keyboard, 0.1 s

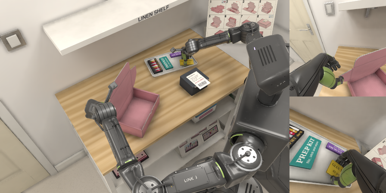R 190 1048 1155, 1 100 1, -5 -1 100, 44, tips 16 16 124, 21 76 125, 4 75 126, -13 74 121, -27 73 110. L -225 830 636, 20 86 46, 92 1 -40, 28, tips 15 -26 124, 21 -69 125, 4 -69 125, -13 -69 121, -27 -70 109. Base. Camera 1846, -4 77 64, 100 6 0

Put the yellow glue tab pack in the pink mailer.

R> a1 r23 x15 L> x1
